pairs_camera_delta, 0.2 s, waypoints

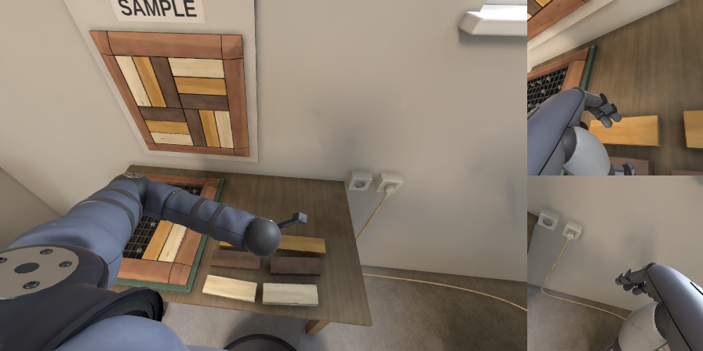R 464 128 248, 0 68 73, 41 -67 62, 96, tips 15 -12 123, 21 106 124, 4 106 125, -13 107 122, -28 104 102. L -30 188 625, 1 71 70, 42 63 -65, 53, tips 14 -13 124, 24 -81 126, 6 -81 125, -10 -40 66, -22 -39 60. Base. Head 24 47. Camera 655, 0 -68 -73

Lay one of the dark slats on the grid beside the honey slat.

R: position x=+0 y=+0 z=+0 | L: position x=+38 y=+14 z=-13 rotation rx=+1.0 ry=+6.1 rz=+6.6 grip=+1 thumb thumb_x=+0 thumb_y=+1 thumb_z=+0 index index_x=+0 index_y=+0 index_z=+0 middle middle_x=+1 middle_y=+0 middle_z=+0 ring ring_x=+0 ring_y=+0 ring_z=+0 little little_x=+0 little_y=+0 little_z=+0 | base forward=+0 left=+0 turn_left=+0.0
